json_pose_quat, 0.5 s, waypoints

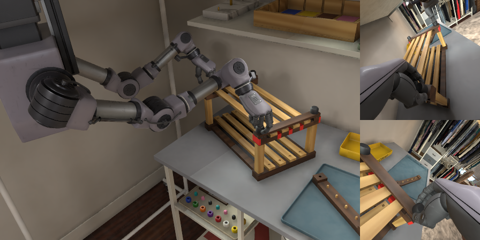R 663 -184 234, 0 0 -100, 29 -96 0, 22, tips 15 29 124, 22 65 125, 5 66 125, -11 40 63, -27 38 57. L 649 214 233, 0 0 -100, -61 79 0, 22, tips 14 -28 124, 22 -66 125, 5 -66 125, -11 -40 63, -27 -37 57. Base. Camera 86 -1014 924, 27 80 -54, 92 -38 -11
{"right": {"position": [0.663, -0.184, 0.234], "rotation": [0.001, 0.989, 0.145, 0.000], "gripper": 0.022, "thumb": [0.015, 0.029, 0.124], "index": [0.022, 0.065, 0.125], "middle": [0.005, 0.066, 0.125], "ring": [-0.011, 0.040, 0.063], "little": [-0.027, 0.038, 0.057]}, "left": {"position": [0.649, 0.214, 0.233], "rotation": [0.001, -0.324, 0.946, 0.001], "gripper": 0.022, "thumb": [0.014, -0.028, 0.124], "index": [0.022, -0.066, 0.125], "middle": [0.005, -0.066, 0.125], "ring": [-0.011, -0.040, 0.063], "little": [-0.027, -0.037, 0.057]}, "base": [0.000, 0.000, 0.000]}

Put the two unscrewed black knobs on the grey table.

{"right": {"position": [0.661, -0.184, 0.234], "rotation": [0.000, 0.799, 0.602, -0.001], "gripper": 0.007, "thumb": [0.016, 0.047, 0.119], "index": [0.021, 0.055, 0.122], "middle": [0.005, 0.057, 0.122], "ring": [-0.011, 0.041, 0.058], "little": [-0.027, 0.038, 0.054]}, "left": {"position": [0.649, 0.211, 0.234], "rotation": [-0.001, -0.737, 0.675, -0.001], "gripper": 0.007, "thumb": [0.017, -0.045, 0.119], "index": [0.021, -0.056, 0.122], "middle": [0.005, -0.057, 0.122], "ring": [-0.011, -0.040, 0.058], "little": [-0.027, -0.038, 0.054]}}
